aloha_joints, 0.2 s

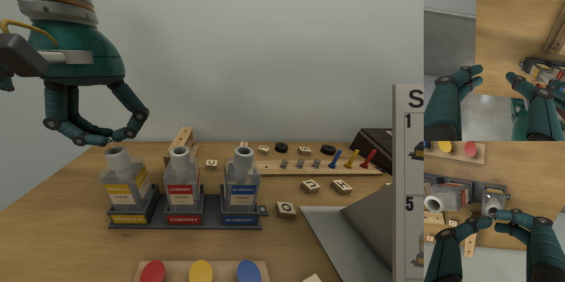R joints 111 10 -85 75 99 -78 -15, 395 160 174, 0 2 -100, -19 98 1, 4, tips 0 -12 129, 12 10 131, -12 7 130. L joints 98 90 -82 105 -76 86 -50, 440 367 259, 0 0 -100, 8 -100 0, 40, tips 0 29 145, 12 -28 147, -12 -28 146. Torso joints 471. Base. Head 0 30. Camera 198 0 287, 87 0 -50, 0 -100 0
[1.717, 1.569, -1.436, 1.824, -1.318, 1.495, -0.877, 0.32, 0.000, 0.029, 0.145, 0.012, -0.028, 0.147, -0.012, -0.028, 0.146, 1.933, 0.176, -1.482, 1.310, 1.736, -1.369, -0.257, 0.03, 0.000, -0.012, 0.129, 0.012, 0.010, 0.131, -0.012, 0.007, 0.130, 0.471, 0.000, 0.000, 0.000, 0.000, 0.519]

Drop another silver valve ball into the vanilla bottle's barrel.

[1.717, 1.569, -1.436, 1.824, -1.318, 1.495, -0.878, 0.32, 0.000, 0.029, 0.145, 0.012, -0.028, 0.147, -0.012, -0.029, 0.146, 1.921, 0.169, -1.489, 1.303, 1.726, -1.362, -0.260, 0.02, 0.000, -0.011, 0.129, 0.012, 0.008, 0.130, -0.012, 0.007, 0.130, 0.471, 0.000, 0.000, 0.000, -0.002, 0.519]
